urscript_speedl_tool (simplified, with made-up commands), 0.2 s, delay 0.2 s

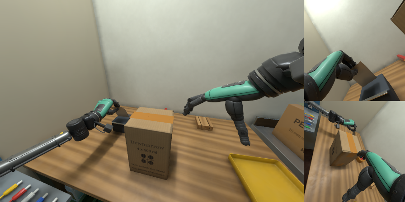R 157 173 227, -4 100 4, -65 -6 76, 96, tips 15 -28 114, 21 121 115, 4 122 116, -13 122 112, -29 118 91. L -193 261 500, 21 57 80, -15 82 -55, 0, tips 14 -43 123, 20 -53 125, 2 -52 124, -10 -43 56, -22 -42 51. Base. Head 1 13. Camera 437, 0 40 92, 100 0 0

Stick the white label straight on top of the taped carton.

right: speedl(in_tool([0.000, 0.000, 0.000, 0.00, 0.00, 0.00]), a=5)
right: rq_move(0)
right: set_thumb([0.000, 0.000, 0.000])
right: set_index([0.000, 0.000, 0.000])
right: set_middle([0.000, 0.000, 0.000])
right: set_ring([0.000, 0.000, 0.000])
right: set_little([0.000, 0.000, 0.000])
left: speedl(in_tool([0.000, -0.011, -0.005, 0.00, 0.00, 0.00]), a=5)
left: rq_move(255)
left: set_thumb([0.000, 0.000, 0.000])
left: set_index([0.000, 0.000, 0.000])
left: set_middle([0.000, 0.000, 0.000])
left: set_ring([0.000, 0.000, 0.000])
left: set_little([0.000, 0.000, 0.000])
set_base([0.000, 0.000, 0.00])
set_head([0.00, 0.00])
